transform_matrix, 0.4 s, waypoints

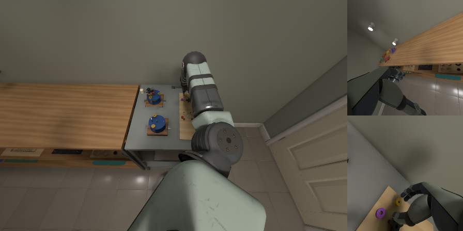R 426 -662 77, -1 0 -100, 42 -91 0, 36, tips 12 15 104, 20 63 105, 5 64 106, -8 34 55. L 511 276 422, 0 0 -100, -100 0 0, 81, tips 13 10 103, 18 -89 104, 3 -89 105, -11 -90 102. Base. Head -54 55. Camera 97 -60 733, 33 -46 -82, -81 -59 0
right matrix: 0.906 0.423 -0.007 0.426 0.423 -0.906 0.001 -0.662 -0.006 -0.004 -1.000 0.077; gripper: 0.036; thumb: 0.012 0.015 0.104; index: 0.020 0.063 0.105; middle: 0.005 0.064 0.106; ring: -0.008 0.034 0.055
left matrix: 0.000 -1.000 -0.002 0.511 -1.000 0.000 0.000 0.276 0.000 0.002 -1.000 0.422; gripper: 0.081; thumb: 0.013 0.010 0.103; index: 0.018 -0.089 0.104; middle: 0.003 -0.089 0.105; ring: -0.011 -0.090 0.102
base: 0.000 0.000 0.000
head: -0.945 0.961

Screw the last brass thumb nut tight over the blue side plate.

right matrix: 0.824 0.566 -0.001 0.428 0.566 -0.824 0.000 -0.705 0.000 -0.001 -1.000 0.047; index: 0.020 0.062 0.105
left matrix: 0.000 -1.000 -0.001 0.511 -1.000 0.000 0.000 0.276 0.000 0.001 -1.000 0.422
